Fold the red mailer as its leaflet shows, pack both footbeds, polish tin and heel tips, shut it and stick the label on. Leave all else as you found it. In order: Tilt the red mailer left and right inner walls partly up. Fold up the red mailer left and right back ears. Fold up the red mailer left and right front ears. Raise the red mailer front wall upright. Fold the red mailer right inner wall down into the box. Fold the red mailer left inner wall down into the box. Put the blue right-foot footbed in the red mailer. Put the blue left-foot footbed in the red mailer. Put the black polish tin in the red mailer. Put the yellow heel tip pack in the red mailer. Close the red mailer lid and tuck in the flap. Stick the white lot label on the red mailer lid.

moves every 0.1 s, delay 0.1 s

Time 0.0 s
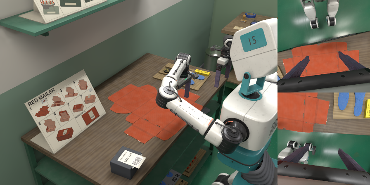C534 R624741639500600500563500577128e698672626 L554743588500600500437500422128e527686519

hold
L500500501
L498501504502502501500
L495502508505504502500
L492502513508507504500e498495495
L489501519510510505500e498491492
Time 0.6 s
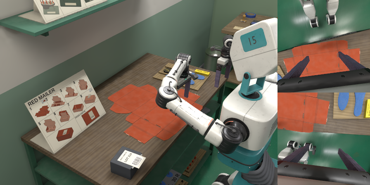C534 R624741639500600500563500577128e698672626 L553744590499600503435502424128e526687518

L487500523513513507500e497491491
L485499527515516509500e496491489
L484497529516520512500e496490487
L484493531518523514500e496489486
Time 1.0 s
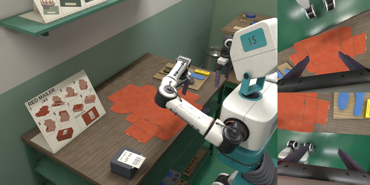C534 R624741639500600500563500577128e698672626 L547744599491597523421507439128e525683515

L487490531518527516500e496488484
L491486529518530518500e496487482
L496484526518532520500e496487481
L500481522518534522500e496487479
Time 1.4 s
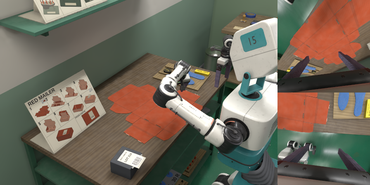C534 R624741639500600500563500577128e698672626 L542740613485584552403497476128e524678508

L501479515517536526500e496487476
L496478506516538532500e495488471
L489479495515538538500e494489465
L484482485513536542500e494491462
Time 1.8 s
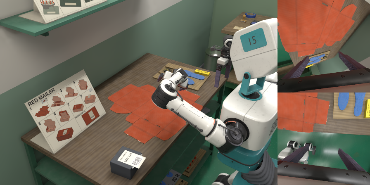C534 R624741639500600500563500577128e698672626 L541731619492562578412459523128e522672498

L484487478510532542500e495493462
L487493475507528539500e497496464
L491499473506525536500e498498467
L496503472504523533500e499499470
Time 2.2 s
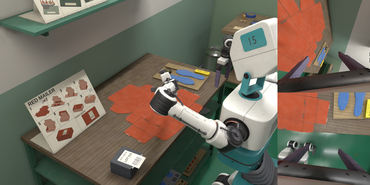C534 R624741639500600500563500577128e698672626 L534726611501546589471415544128e519669481

L501505472503521528500e500499473
L503507475502519524500
L505509478501516519500
L505507482501512515500
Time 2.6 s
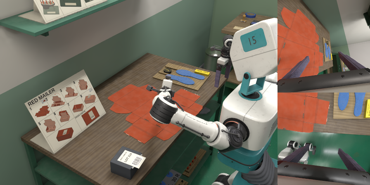C534 R624741639500600500563500577128e698672626 L534728599510543590524411539128e519669469

L504505487501509510500
L502503493500505506500
L501502497
hold
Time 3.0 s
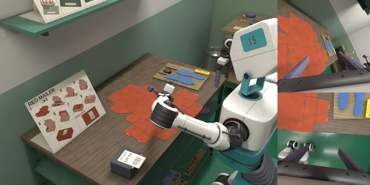C534 R624741639500600500563500577128e698672626 L535730593516544589544417533128e519670464

hold
hold
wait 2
R500499500499501501500
R501499501499503502500
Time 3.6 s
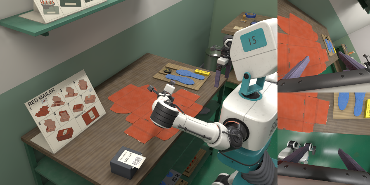C534 R624741639500600500563500577128e698672626 L536730592516544588544417534128e519669464

R501499501498504503500e508506499
R501499501497504504500
R500498501497505505500e511508498
R501498500496506506500
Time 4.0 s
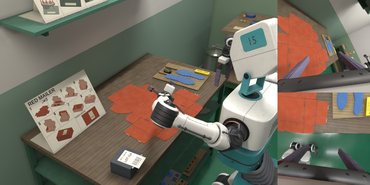C534 R624741639495600497567505574128e701675626 L536730592516544588544417533128e519669464

R500497499496506507500e511513498
R498498499495506507500
R496497498494507508500e510515499
R495497497493507509500e511518499
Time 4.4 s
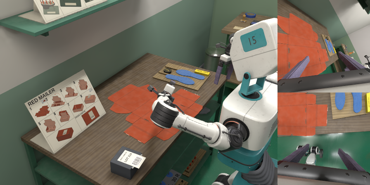C534 R624740639485599492572517567128e706681625 L536730592516544588544417533128e519669464

R493497496492506509500e509521501
R490497495491505509500e507524503
R488497493491504510500e504526504
R486496492490503510500e501525505
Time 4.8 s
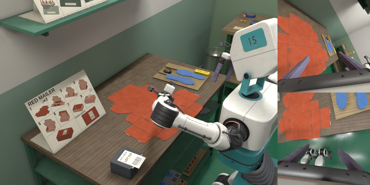C534 R621738637470594482575535557128e710691625 L536730592516544588544417534128e519669464

R484496490490502509500e499526506
R482496489490501508500e496527508
R480496487490500507500e490527510
R479497486491498506500e487526511
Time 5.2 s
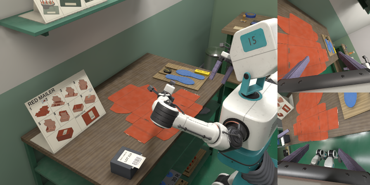C534 R614736633457585470570553548128e710702628 L536730592516544588544417534128e519669464

R479498484492496505500e483522512 Le500500500
R478497483493495503500e479517514
R476496480494494502500e473515515
R476496479496493500500e471509515
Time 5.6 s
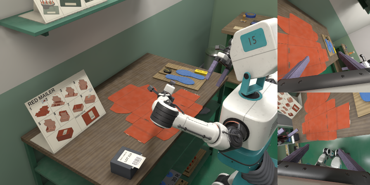C534 R605735627453577458564563544128e702712633 L536730592516544588544417534128e519669464

R478496479498492499500e469505514
R479494478499491499500e469498513
R480495478500491497500e468493512
R482494479503492496500e467489511
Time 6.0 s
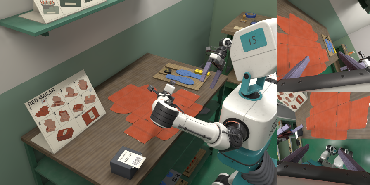C534 R595734617459576449559564549128e689714639 L536730592515544588544417534128e519669464

R483494480505492496500e469484509
R486495481506492496500e470481506 Le499499500
R488495483507493495500e471478504
R490496486508494494500e474476502
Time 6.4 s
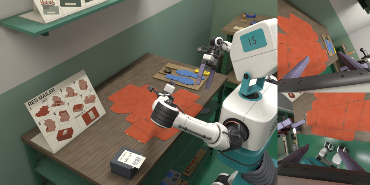C534 R587731609471581450556557560128e675708643 L536730592516544588544417534128e520669464

R492495489510495494500e475470499
R494495493511496494500e478471497
R495495496511498494500e480470495
R496496498511499494500e483470493
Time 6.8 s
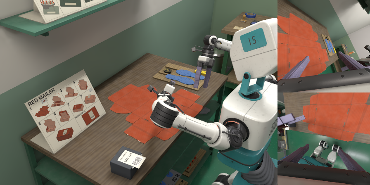C534 R583729604483590460556542571128e664696643 L536730592516544588544417534128e519669464

R498495500512499495500e487471492
R499495502512500495500e490472491
R500495504511501495500e491473490
R500494505510501496500e492475489
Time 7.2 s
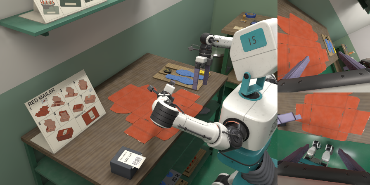C534 R582727604492597477558524578128e657683640 L536730592516544588544417534128e519669465

R501494506509502497500e494477489
R501494506509502497500e496480490
R501495506508502497500e496483491
R501496505506502498500e498486492
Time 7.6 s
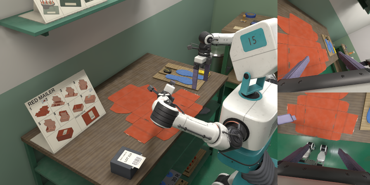C534 R583725606497600491561509579128e654673635 L536730592516544588544417534128e519669464

R501496505505501499500e499489493
R501496504504501499500e499492495
Re499495497
hold
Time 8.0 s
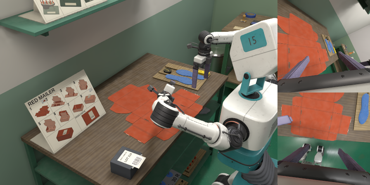C534 R583723608500600499563501578128e654668632 L536730592516544588544417534128e519669464

R500500500501500500500
hold
hold
hold
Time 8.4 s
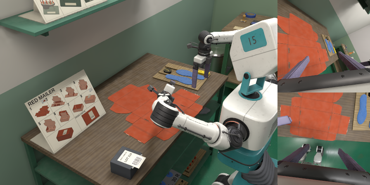C534 R583723608500600500563500577128e653667632 L536730592516544588544417534128e519669464

R500502501 L500502500
R500509500e500509500 L500509500e500509500
R500518500e500518500 L500517500e500518500
R500524500e500523501 L500524501e499524500
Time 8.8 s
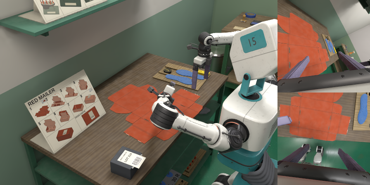C534 R583726608500600500563500577128e653668632 L536733592516544588544417534128e519671465

R500525500e500523501 L500525501e497526501
R500523500e500522501 L499523500e498524500
R500520500e500520500 L500519500e500520499
R500516500e500518499 L500516500e502516500
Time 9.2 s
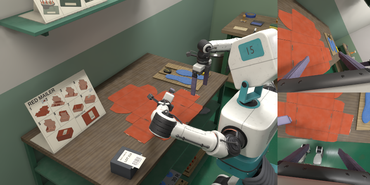C534 R583736608500600500563500577128e653678633 L535744592516544589544417533128e518682465

R500509500e500513498 L500509500e504509500
hold
hold
hold
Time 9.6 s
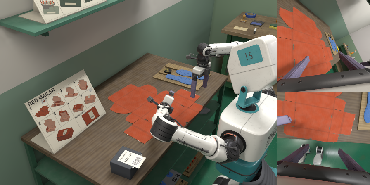C534 R583739608500600500563500578128e654684632 L535746593516544589544417533128e519686464

hold
hold
B501500495
B502500482
B504500467
